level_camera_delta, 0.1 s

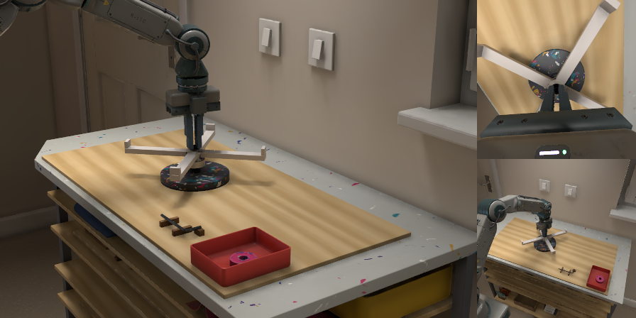R -102 503 1576, 0 100 1, 92 0 39, 8. Camera 599, 0 33 95, 100 1 0

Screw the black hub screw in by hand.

R500504499500560500497
